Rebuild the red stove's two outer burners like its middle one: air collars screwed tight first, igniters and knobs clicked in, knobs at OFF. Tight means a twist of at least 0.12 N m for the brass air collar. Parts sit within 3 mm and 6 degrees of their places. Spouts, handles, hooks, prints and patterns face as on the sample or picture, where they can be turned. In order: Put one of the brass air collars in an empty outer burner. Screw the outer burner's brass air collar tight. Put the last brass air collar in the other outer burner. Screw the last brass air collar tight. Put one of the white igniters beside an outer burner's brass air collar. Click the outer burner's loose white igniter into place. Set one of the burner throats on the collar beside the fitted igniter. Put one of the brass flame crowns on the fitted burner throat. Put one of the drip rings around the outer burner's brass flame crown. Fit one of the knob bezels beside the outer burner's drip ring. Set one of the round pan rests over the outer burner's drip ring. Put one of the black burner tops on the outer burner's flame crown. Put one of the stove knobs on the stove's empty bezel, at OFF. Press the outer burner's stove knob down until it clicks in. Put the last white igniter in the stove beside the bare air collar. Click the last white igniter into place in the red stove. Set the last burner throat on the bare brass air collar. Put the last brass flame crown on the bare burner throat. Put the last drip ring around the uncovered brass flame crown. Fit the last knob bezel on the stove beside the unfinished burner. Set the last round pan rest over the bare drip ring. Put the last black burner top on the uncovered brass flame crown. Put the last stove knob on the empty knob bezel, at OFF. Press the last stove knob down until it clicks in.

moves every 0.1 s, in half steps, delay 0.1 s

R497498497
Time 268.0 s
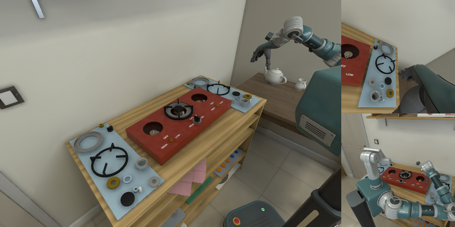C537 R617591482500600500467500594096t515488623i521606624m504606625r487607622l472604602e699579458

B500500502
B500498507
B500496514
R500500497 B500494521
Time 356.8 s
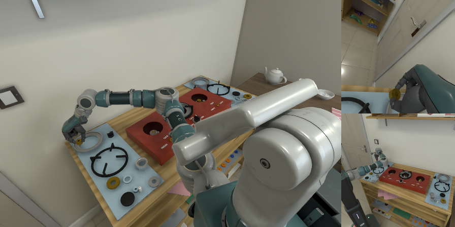C537 R386638391499600499404499474010t515529624i515564625m506545563r490543556l478541551e491595401

B504498458
B505497445
B505497437
B505496434
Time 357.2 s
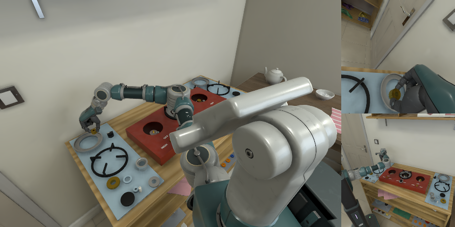C537 R400638411499600500401499487010t515529624i515564625m506545563r490543556l478541551e502595406

B505496436
B504497444
B503498456
B502499472
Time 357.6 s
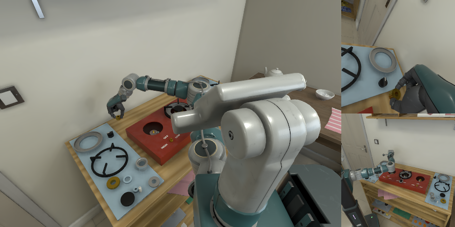C537 R424638436499600500400499505010t515529624i515564625m506545563r490543556l478541551e524595412

B501499488
B501500490
B502500478
B504499459
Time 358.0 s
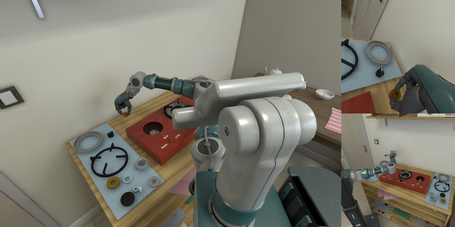C537 R430638441499600500401499510010t515529624i515564625m506545563r490543556l478541551e531595413

B506498445
B506498436
B506499433
B506499436
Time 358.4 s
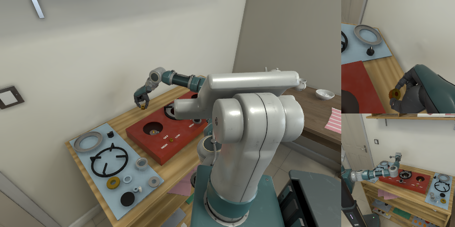C537 R456638458499600500404499527010t515529624i515564625m506545563r490543556l478541551e548595413

B506499444
B504499456
B503499471
B501499486
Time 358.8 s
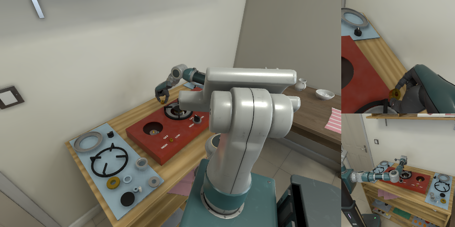C537 R482638468499600500409499542010t515529624i515564625m506545563r490543556l478541551e568595409

B501500490
B502501479
B504501461
B505501445
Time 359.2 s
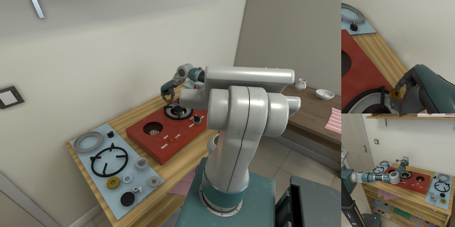C537 R491638471499600500412499547010t515529624i515564625m506545563r490543556l478541551e573595408

B506500436
B507500433
B506501436
B505501442
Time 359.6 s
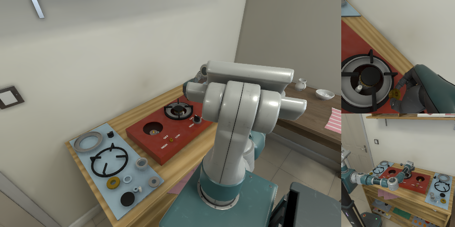C537 R525638476499600501422499563010t515529624i515564625m506545563r490543556l478541551e592595399

B504501453
B504500468
B502500486
hold
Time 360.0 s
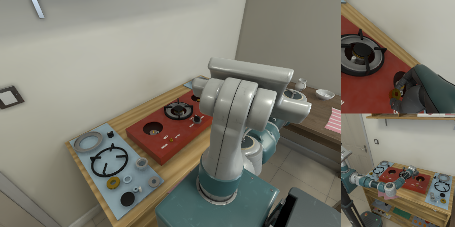C537 R547638476499600501431499572010t515529624i515564625m506545563r490543556l478541551e606595389

hold
hold
hold
hold
R493488493
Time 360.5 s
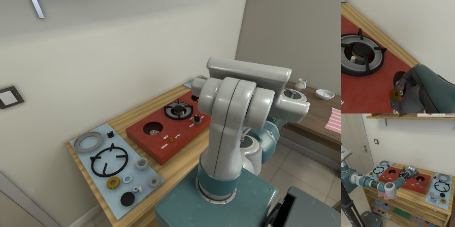C537 R546638476499600501431499572010t515529624i515564625m506545563r490543556l478541551e606595389

R483478487500496500500
R462474476500486500500
R445476463500476500500
R436480460500468500500
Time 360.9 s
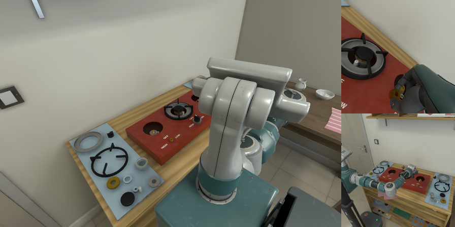C537 R542634473499600500428499569010t515529624i515564625m506545563r490543556l478541551e605596389

R436484460500464500500
R435490458500462500500
R435492458500462500500
R435494458500462500500
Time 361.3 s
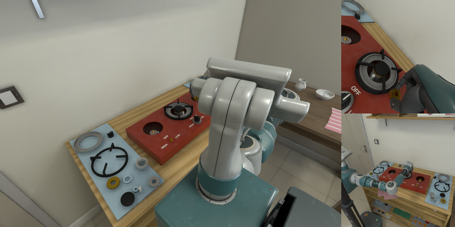C537 R528631465499600501412499548010t515529624i515564625m506545563r490543556l478541551e601597393

R434496458500462500500
R434498458498462501500
R434498458498462501500
R436498460501464502500
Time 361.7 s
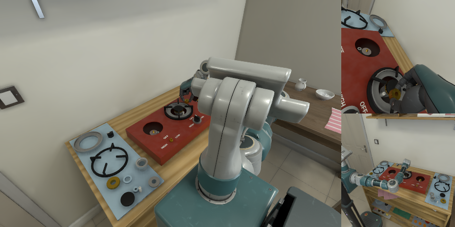C537 R514631457499600500402499521010t515529624i515564625m506545563r490543556l478541551e595598398

R435498458501464502500
R436500457500462500500
R436502460498462501500e453506526
R436502460498462501500e448502527
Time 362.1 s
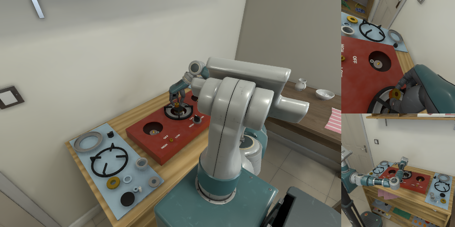C537 R499631448499600500400499492010t515529624i515564625m506545563r490543556l478541551e586601404

R435502458500464500500
R434504458500464500500
R436506457500462500500
R437508459500462500500
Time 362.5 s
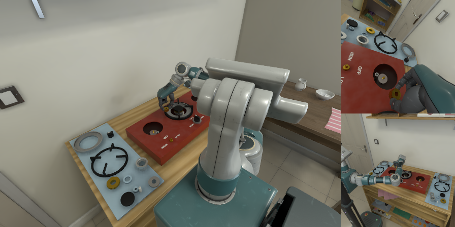C537 R485632440499600499406499465010t515529624i515564625m506545563r490543556l478541551e574602410

R436508460501464502500
R435512458501466502500
R440516459500472500500
R456516470500484500500
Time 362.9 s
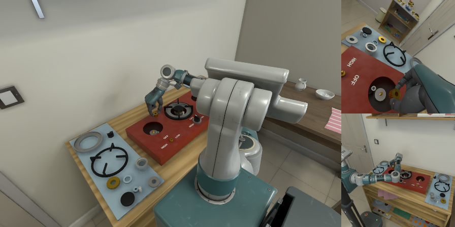C537 R471634431499600499420499440010t515529624i515564625m506545563r490543556l478541551e559604414

R474516481500492500500
R489508490
hold
R501498497
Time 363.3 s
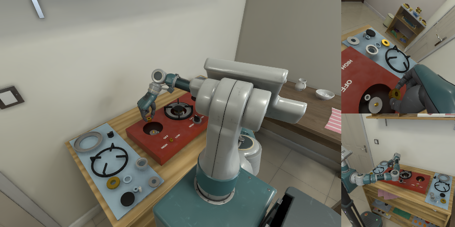C537 R464638427499600499425499434010t515529624i515564625m506545563r490543556l478541551e552606415

hold
hold
R503504498e504496500
R506510499
R508526502
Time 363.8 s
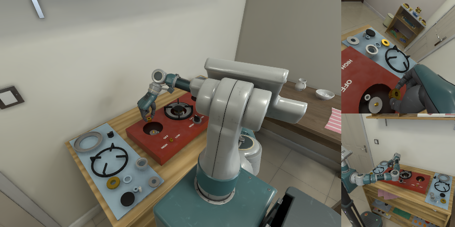C537 R464638427499600499425499434010t515529624i515564625m506545563r490543556l478541551e553606415

R512546504
R512558504
R511560503
R506546499
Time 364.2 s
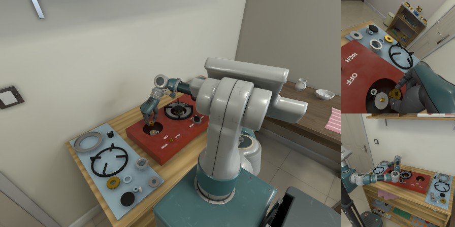C537 R466647429499600499425499434010t515529624i515564625m506545563r490543556l478541551e555609414

R501526497
R500510496
hold
R501498497
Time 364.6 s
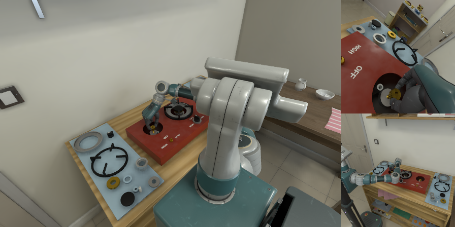C537 R467654429499600499425499434010t515529624i515564625m506545563r490543556l478541551e556612413

hold
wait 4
R498498497
hold
hold
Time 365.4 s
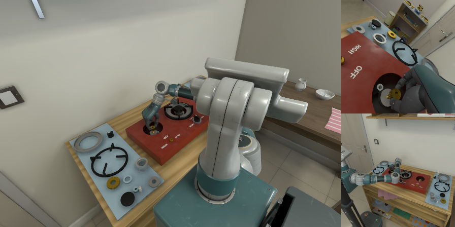C537 R467654429499600499425499434010t515529624i515564625m506545563r490543556l478541551e556612413

Rt503517495i502485496
hold
hold
R501502497
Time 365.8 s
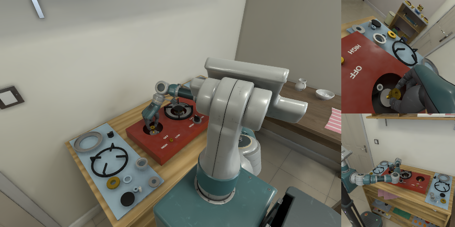C537 R467654429499600499425499434010t516530624i515564626m506545563r490543556l478541551e556612413

R502506496
R502508496
R500508496
R500508496t501516495i503483494
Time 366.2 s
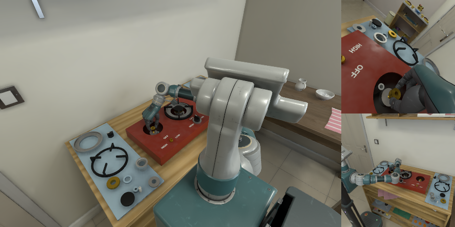C537 R467656429499600499425499434010t516530624i515564626m506545563r490543556l478541551e556612413

R501508497
R501506497
R501506497
R501508497
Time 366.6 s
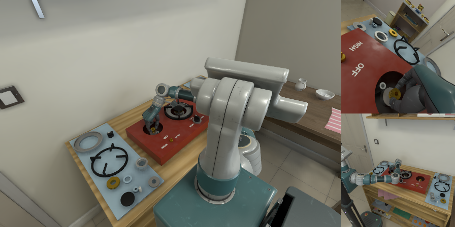C537 R467658429499600499425499434010t516529624i515564625m506545563r490543556l478541551e556613413

R501508497
R500508496e500498500
R500506496
R501504497
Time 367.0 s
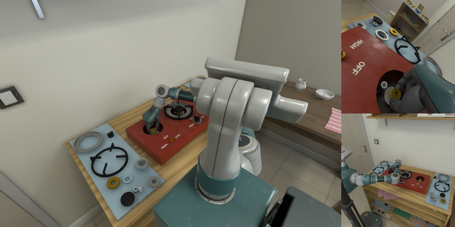C537 R467660429499600499425499434010t516529624i515564625m506545563r490543556l478541551e556613413

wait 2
Rt500506498i501494498m500500501r500500501l500500501
Rt500496500i500504500m500500502r500499502l500499502
Rt498495500i501504500m500500503r500499503
Rt493497500i506503500m500500503l501499502
Rt488502500i512498500r500500502
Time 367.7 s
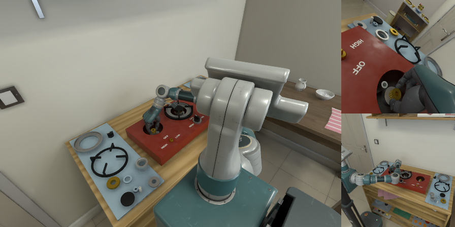C537 R467660429499600499425499434014t516526624i516566625m507545565r490542558l478541553e556613413

Rt486506500i514494500m500500502l501500502
Rt490508500i509493500r500500501
Rt498509500i502492499m500500502r500500501
Rt506512499i495489497
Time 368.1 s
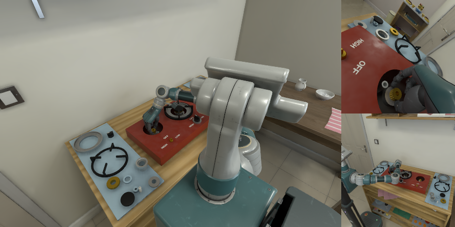C537 R467660429499600499425499434009t501530624i530562625m506545567r490542560l479540555e556613413

Rt510513498i493487496r500500501l500500501
Rt511508499i495491497
Rt511508499i495492497
Rt512508499i495492497
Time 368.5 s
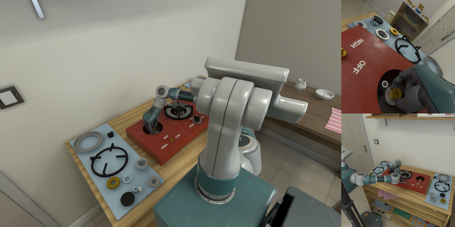C537 R467660429499600499425499434002t502534624i528558625m506545569r490542561l478540556e556613413

Rt512509498i494492497m500500501
Rt512510497i494491496
Rt512511496i493490496r500500501
Rt511512496i494489496
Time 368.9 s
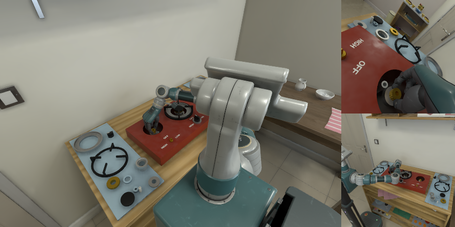C537 R467660429499600499425499434007t507530625i524561625m506545569r490542561l478540556e556613413

Rt510513496
Rt508514495
Rt504500499i499501500
Rt503497500i499504500
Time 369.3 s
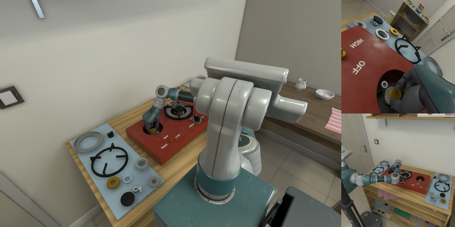C537 R467660429499600499425499434010t515528625i516563625m506545570r490542562l478540556e556613413

Rt501496500i499505500
Rt496498500i503503500
Rt489500500i510500500
Rt484505500i514495500
